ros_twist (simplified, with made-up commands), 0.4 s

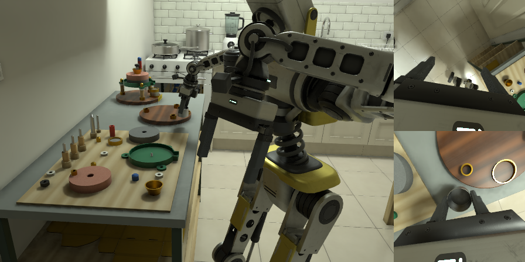R 55 -651 89, 19 -17 -97, -69 -73 0, 51. L 396 281 312, 30 6 -95, 21 -98 0, 110. Base. Camera 676 720 575, -42 -83 -37, -89 45 2

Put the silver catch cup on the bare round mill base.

right_twist: {linear: {x: -0.140, y: -0.163, z: -0.003}, angular: {x: 0.01, y: 0.00, z: -1.09}}
right_gripper: {position: 0.041}
left_twist: {linear: {x: 0.000, y: 0.000, z: 0.000}, angular: {x: 0.00, y: 0.00, z: 0.00}}
left_gripper: {position: 0.110}
cmd_vel: {linear: {x: 0.000, y: 0.000}, angular: {z: 0.000}}
